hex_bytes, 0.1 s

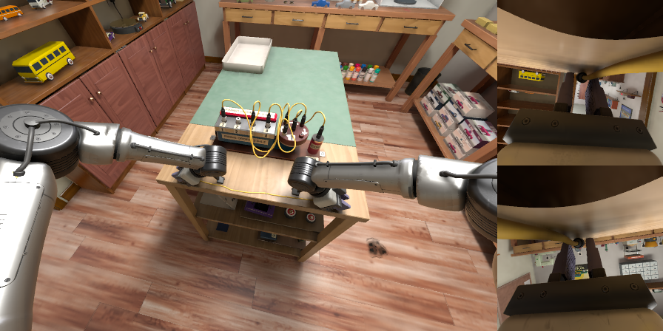R 281 507 244, 77 61 -16, 20 0 98, 20. L -229 507 349, -76 62 20, -25 0 -97, 21. Camera 531, 0 80 60, 100 0 0

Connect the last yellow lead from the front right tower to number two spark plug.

8057FF800800800800FEB8047FD804800800800FEC
